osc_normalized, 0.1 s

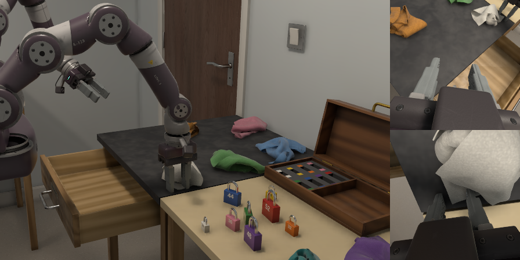R 483 -268 833, 1 0 -100, 100 3 1, 37. L 405 175 994, 52 -63 -58, -77 -64 0, 50. Base. Camera -15 -1278 1363, 45 84 -31, 88 -47 2

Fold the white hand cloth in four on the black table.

[0.000, -0.003, 0.000, 0.000, 0.000, 0.000, 0.20, 0.000, 0.000, 0.000, 0.000, 0.000, 0.000, -0.07, 0.000, 0.000, 0.000]
